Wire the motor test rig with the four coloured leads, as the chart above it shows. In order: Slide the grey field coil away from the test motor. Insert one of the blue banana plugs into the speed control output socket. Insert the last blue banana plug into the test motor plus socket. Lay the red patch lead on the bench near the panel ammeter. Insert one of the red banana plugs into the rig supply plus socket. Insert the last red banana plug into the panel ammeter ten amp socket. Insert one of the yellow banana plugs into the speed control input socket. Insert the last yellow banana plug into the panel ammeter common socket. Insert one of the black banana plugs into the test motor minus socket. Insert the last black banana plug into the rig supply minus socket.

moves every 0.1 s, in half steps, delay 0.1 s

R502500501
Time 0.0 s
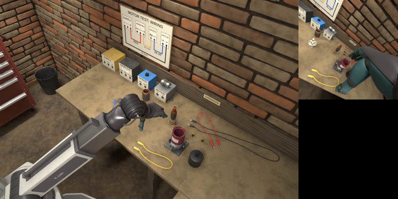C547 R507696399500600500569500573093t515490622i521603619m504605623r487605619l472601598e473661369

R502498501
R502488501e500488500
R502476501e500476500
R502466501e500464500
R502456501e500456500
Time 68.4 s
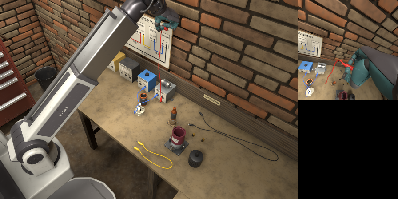C547 R521623463492599515588500547000t518537603i519559605m507533575r492530567l483531560e487591428

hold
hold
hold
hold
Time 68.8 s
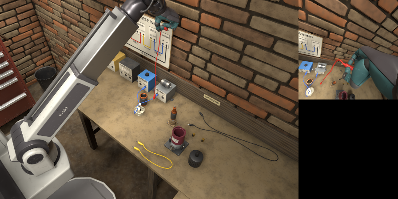C547 R521623463492599515588500547000t518537603i519559605m507533575r492530567l483531560e487591428

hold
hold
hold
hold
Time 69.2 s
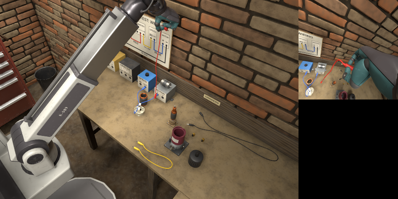C547 R521623463492599515588500547000t518537603i519559605m507533575r492530567l483531560e487591428

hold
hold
Rt498501499i501495497l500500502
hold
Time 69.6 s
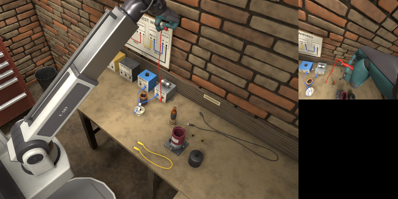C547 R521623463492599515588500547000t518537603i519559605m507533575r492530567l483531560e487591428

hold
hold
hold
hold
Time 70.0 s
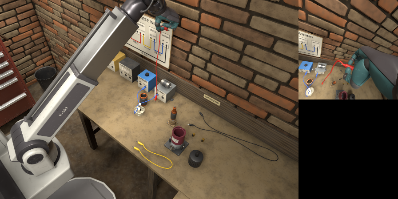C547 R521623463492599515588500547000t517537604i519558604m507533575r492530567l482530561e487591428

hold
hold
hold
hold
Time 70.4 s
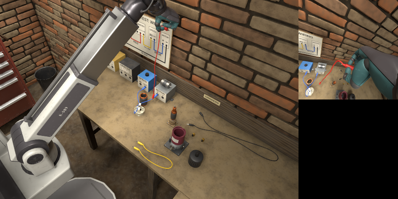C547 R521623463492599515588500547000t517537604i519558604m507533575r492530567l482530561e487591428

hold
hold
hold
hold
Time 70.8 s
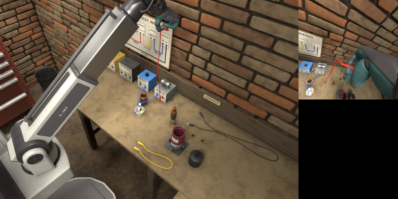C547 R521623463492599515588500547000t517537604i519558604m507533575r492530567l482530561e487591428

Rt501502499
hold
hold
hold
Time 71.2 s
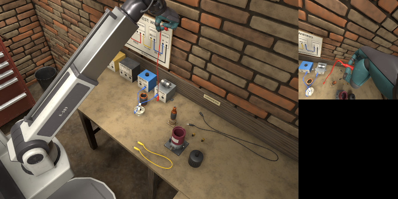C547 R521623463492599515588500547000t517536604i519558604m507533575r492530567l482530561e487591428

hold
hold
hold
hold
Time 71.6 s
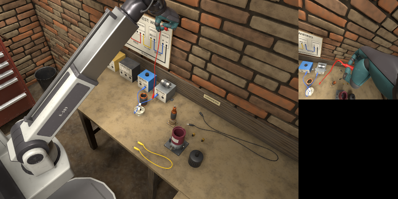C547 R521623463492599515588500547000t517536604i519558604m507533575r492530567l482530561e487591428

hold
hold
hold
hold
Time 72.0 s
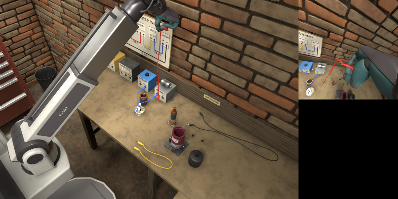C547 R521623463492599515588500547000t517536604i519558604m507533575r492530567l482530561e487591428

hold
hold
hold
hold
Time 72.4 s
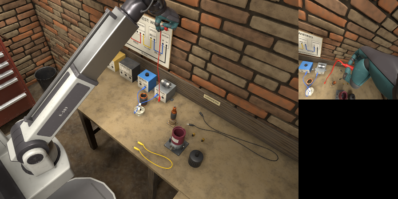C547 R521623463492599515588500547000t517536604i519558604m507533575r492530567l482530561e487591428

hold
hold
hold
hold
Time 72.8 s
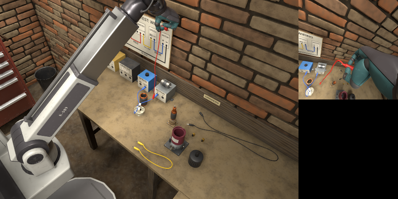C547 R521623463492599515588500547000t517536604i519558604m507533575r492530567l482530561e487591428

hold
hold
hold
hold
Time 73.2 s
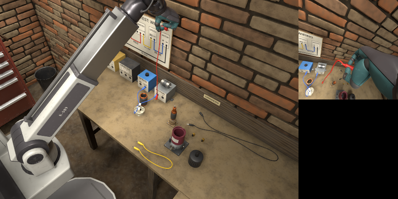C547 R521623463492599515588500547000t517536604i519558604m507533575r492530567l482530561e487591428

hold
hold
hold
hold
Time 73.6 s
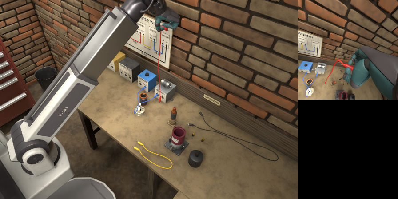C547 R521623463492599515588500547000t517536604i519558604m507533575r492530567l482530561e487591428

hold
R502500501
R497500505t501502498i501496498
R493500510500498500500
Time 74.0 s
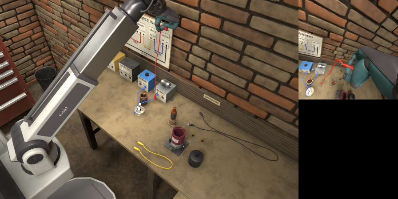C547 R521623463492599515588500547000t517536604i519558604m507533575r492530567l482530561e487591428

R486500517500496500500
R479502524500494500500
R468502532500492500500
R463502540500490500500
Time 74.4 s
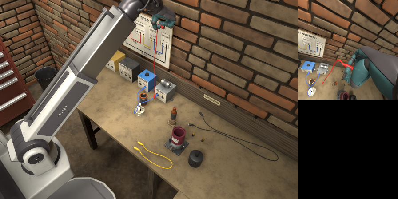C547 R517623467492599515587500550000t518537604i519558604m507533575r492530567l482530561e485591431

R454504549502490501500
R447504556502488501500
R437504563500484500500t500503498
R431504572500482500500i501495497m500500499r500500498l501500500
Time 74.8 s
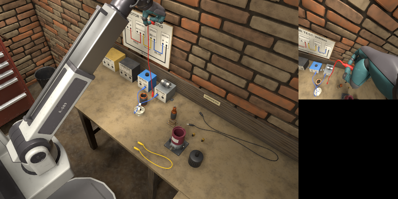C547 R506624478490599514582500557000t518537604i519558604m507533575r492530567l482530561e478592438

R423506580502482501500t500504497i501494497m500499498r500500497l501500499
R416506586502480501500t500505497m500499497r500500496l501500498
R410506591502478501500i501493496m500499497l501501498
R404506597500478500500t500506496m500500497
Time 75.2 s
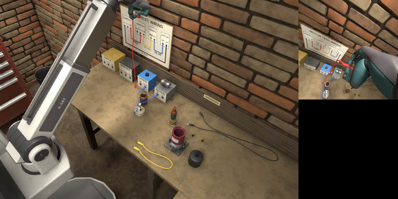C547 R489625495489599513573499568000t518537603i519558604m507533573r492530565l483530559e467593450

R403506598499478502500t501506496l501500499
R402508600501476503500i501493496r499499498
R403508598502476501500
R406510593502476501500
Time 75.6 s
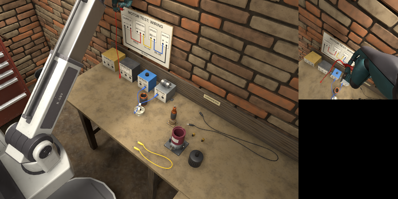C547 R467627516487599510561500579000t518537603i519558604m507533570r492529564l483531557e453593467

R406516586502476501500
R409524578502478501500
R412532568502478501500
R417538557501478503500
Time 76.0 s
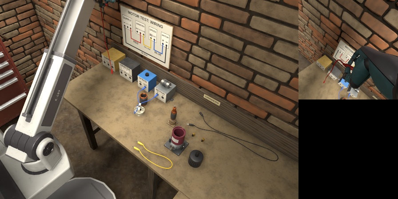C547 R446630533486599508547500588000t518537603i519558604m507533570r492529563l483530557e439596483

R419550544501478503500
R421558533502480501500
R425566521502482501500
R426572512502480501500
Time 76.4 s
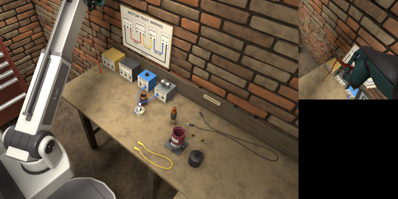C547 R428642542484599505533500594000t518537603i519558604m507533570r492529563l483530557e428605491

R428580499502480501500
R430584488502480501500
R436592473499482502500
R441600462499482502500
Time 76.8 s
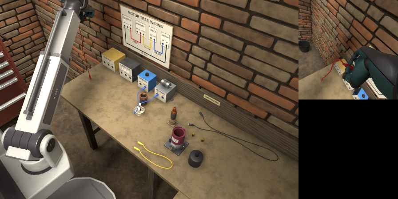C547 R412659541484599504519499598000t518537603i519558604m507533570r492529563l483530557e417620490

R447606454500482500500
R455606449500482500500
R463606445499482502500
R470606445499480502500
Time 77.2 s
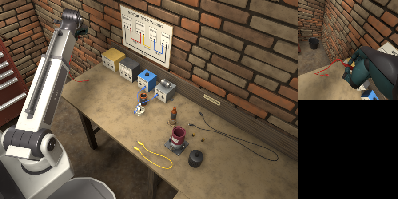C547 R401682531483599501506500600000t518537603i519558604m507533570r492529563l483530557e409640481

R480604448500480500500
R493600451500482500500
R506600453499482502500
R518602456499482502500
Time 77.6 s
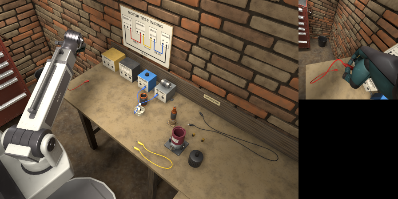C547 R397704520483599499492500600000t518537603i519558604m507533570r492529563l483530557e408659470

R533600462500482500500
R544598467500484500500
R554598474500484500500
R559594485498484499500
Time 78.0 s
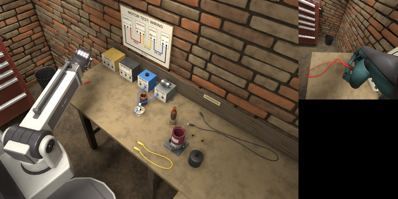C547 R404726512483598497479499598000t518537603i519558604m507533570r492529563l483530557e415677464

R567590495498482499500
R571588503500484500500
R575586511500484500500
R575582515500484500500
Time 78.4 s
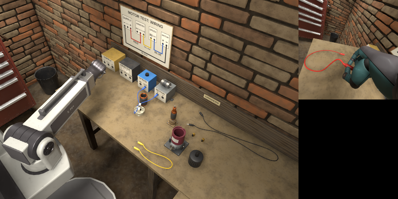C547 R418745511483598495467499594000t518537603i519558604m507533570r492529563l483530557e428693465

R570576519498486499500
R562572519498488499500
R555564519501490498500
R550558520501490498500
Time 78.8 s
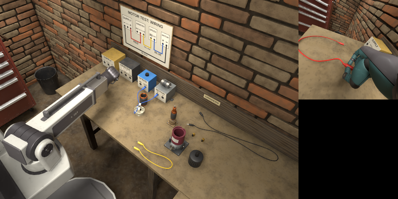C547 R431762516484598492457500590000t518537603i519558604m507533570r492529563l483530557e443707473

R540548520500492500500
R534542518500494500500
R529534515501494498500
R523530513t499505497
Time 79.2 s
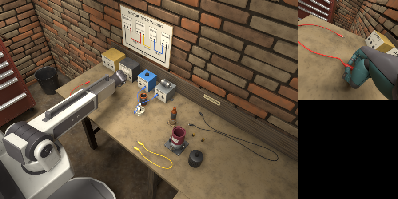C547 R439772520484598492452500588000t518537603i519558604m507533570r492529563l483530557e452717479

R516524509500498500500t499502498i501496498
R511518505500498500500m500500502r500501500l501500502
R506512502m500500503r500501501l501500503
R504508501m500500503r500501502l501501504
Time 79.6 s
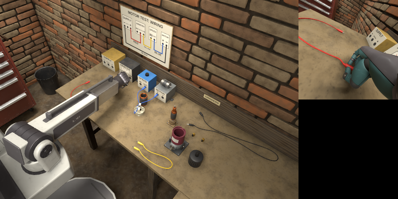C547 R442777522485599492450500587000t518537603i519558604m507533571r492529564l483530557e456722482

R503504499m500500503
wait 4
R501500498
hold
hold
